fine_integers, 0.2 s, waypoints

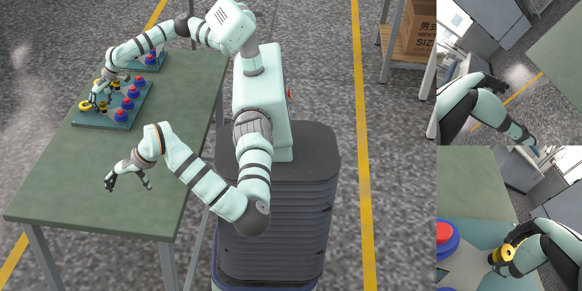R 651 -232 861, 0 0 -100, 85 53 0, 35, tips 12 16 104, 18 63 105, 4 63 105. L 392 427 1088, 0 0 -100, -100 0 0, 81, tips 13 10 103, 18 -89 104, 3 -89 105. Base. Camera 100 1316 2022, 5 -75 -66, -100 -4 -2
65055,-23230,86051,15228,27450,6,3492,1248,1569,10433,1812,6315,10506,365,6325,10541,39200,42740,108786,22192,-22216,-11,8060,1269,1030,10332,1783,-8899,10427,347,-8948,10526,0,0,0

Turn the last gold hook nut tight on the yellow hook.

65095,-23299,86195,15228,27451,1,2720,1248,1969,10433,1812,5915,10507,364,5825,10541,39209,42759,108771,22193,-22218,-26,8060,1268,1029,10332,1784,-8899,10428,347,-8948,10526,1,8,5
